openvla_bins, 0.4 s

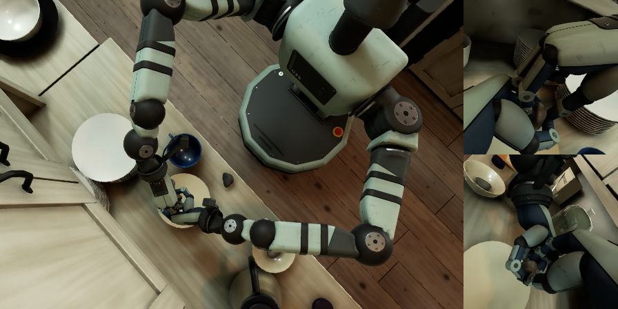R -142 105 895, 6 22 97, 24 94 -23, 14, tips 11 26 106, 20 53 105, 6 53 106, -8 34 51. L -154 99 918, -46 -72 52, 80 -59 -11, 9, tips 14 -24 90, 15 -53 91, 6 -38 54, -9 -36 48. Camera 1048, -1 -13 -99

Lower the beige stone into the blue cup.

128 128 128 128 128 128 65 128 125 128 128 131 128 128 131 128 128 128 128 128 128 128 128 128 128 24 128 128 128 128 127 128 128 128 128 128 128 128
